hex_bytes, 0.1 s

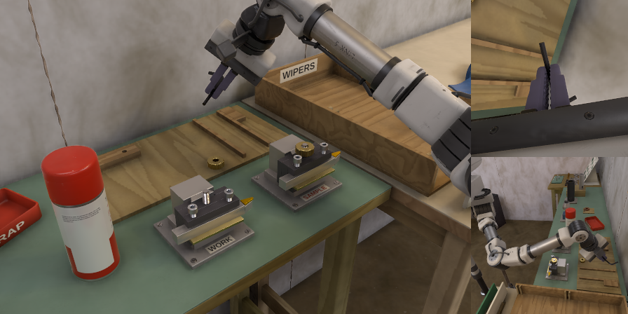R -47 361 783, -52 82 25, -79 -57 22, 5. Base. Camera 1267, -1 55 84, 100 2 0

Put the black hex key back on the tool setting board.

7CD7F38548307D9929FFF800800800
